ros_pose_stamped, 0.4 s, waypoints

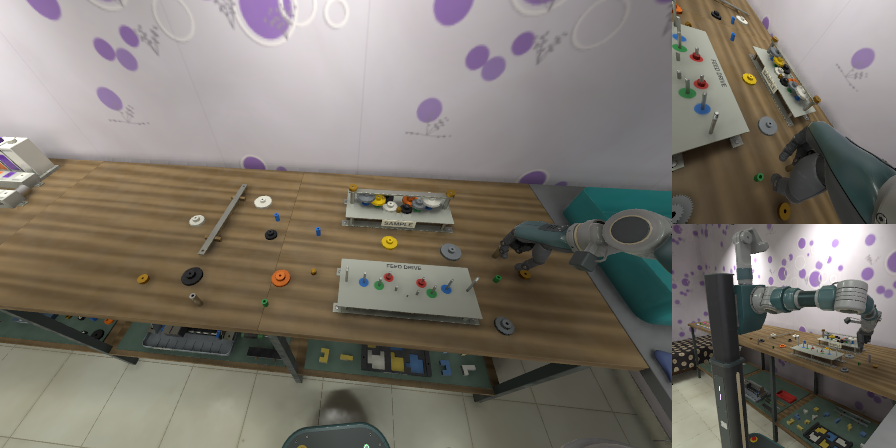R 432 -450 93, 0 1 -100, 91 42 1, 11, tips 15 28 124, 16 64 125, 6 43 74, -10 40 65, -21 39 59. Base. Camera 130 -12 592, 67 -5 -74, -7 -100 0
pose: {position: {x: 0.4321, y: -0.4504, z: 0.0933}, orientation: {x: -0.536, y: -0.844, z: -0.005, w: 0.002}}
gripper: {position: 0.0106}
thumb: {thumb_x: 0.0153, thumb_y: 0.0277, thumb_z: 0.1240}
index: {index_x: 0.0156, index_y: 0.0635, index_z: 0.1250}
middle: {middle_x: 0.0059, middle_y: 0.0432, middle_z: 0.0738}
ring: {ring_x: -0.0100, ring_y: 0.0401, ring_z: 0.0654}
little: {little_x: -0.0214, little_y: 0.0389, little_z: 0.0588}
base: {forward: 0.0000, left: 0.0000, turn_left: 0.000}

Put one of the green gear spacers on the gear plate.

pose: {position: {x: 0.4325, y: -0.4547, z: 0.0450}, orientation: {x: -0.537, y: -0.844, z: -0.003, w: 0.001}}
gripper: {position: 0.0112}
thumb: {thumb_x: 0.0153, thumb_y: 0.0287, thumb_z: 0.1240}
index: {index_x: 0.0156, index_y: 0.0655, index_z: 0.1250}
middle: {middle_x: 0.0057, middle_y: 0.0432, middle_z: 0.0741}
ring: {ring_x: -0.0095, ring_y: 0.0404, ring_z: 0.0656}
little: {little_x: -0.0212, little_y: 0.0391, little_z: 0.0595}
